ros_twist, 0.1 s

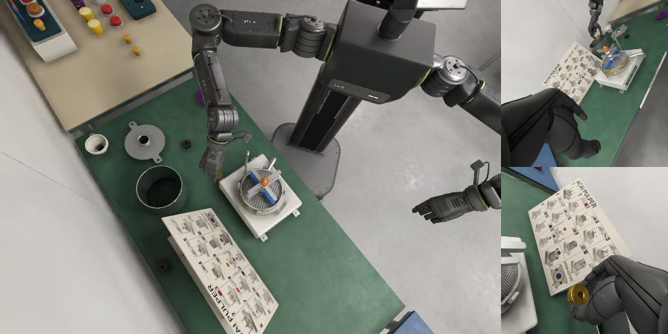R 509 -359 985, 1 -1 -100, 100 -2 1, 17, tips 14 19 104, 13 59 105, 5 38 53, -9 36 47, -18 35 43. L 463 238 1102, 0 0 -100, -50 87 0, 22, tips 12 -15 104, 12 -63 105, 5 -36 62, -8 -34 55, -18 -33 50. Base. Camera 789 -224 1844, -36 -4 -93, -29 95 7

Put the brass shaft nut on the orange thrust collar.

right_twist: {linear: {x: -0.047, y: 0.215, z: 0.066}, angular: {x: -0.04, y: 0.03, z: 0.54}}
right_gripper: {position: 0.001}
right_thumb: {thumb_x: 0.000, thumb_y: 0.000, thumb_z: 0.000}
right_index: {index_x: 0.000, index_y: 0.000, index_z: 0.000}
right_middle: {middle_x: 0.000, middle_y: 0.000, middle_z: 0.000}
right_ring: {ring_x: 0.000, ring_y: 0.000, ring_z: 0.000}
right_little: {little_x: 0.000, little_y: 0.000, little_z: 0.000}
left_twist: {linear: {x: 0.000, y: 0.000, z: 0.000}, angular: {x: 0.00, y: 0.00, z: 0.00}}
left_gripper: {position: 0.022}
left_thumb: {thumb_x: 0.000, thumb_y: 0.000, thumb_z: 0.000}
left_index: {index_x: 0.000, index_y: 0.000, index_z: 0.000}
left_middle: {middle_x: 0.000, middle_y: 0.000, middle_z: 0.000}
left_ring: {ring_x: 0.000, ring_y: 0.000, ring_z: 0.000}
left_little: {little_x: 0.000, little_y: 0.000, little_z: 0.000}
cmd_vel: {linear: {x: 0.000, y: 0.000}, angular: {z: 0.00}}
